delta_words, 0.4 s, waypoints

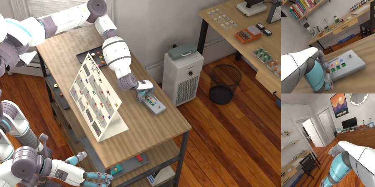R -139 1190 678, 60 58 55, 69 -4 -72, 119, tips 21 -14 152, 30 130 154, 6 130 155. L 71 1679 1434, 6 100 4, -73 7 -68, 10, tips 24 -36 132, 26 -79 135, 9 -54 86. Base. Camera 1702, 2 75 66, 100 -2 0

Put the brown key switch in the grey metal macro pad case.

R right 0t500500500 L up 3 tipaway 0 open 3t500503501i500500500m500500506 B500500500
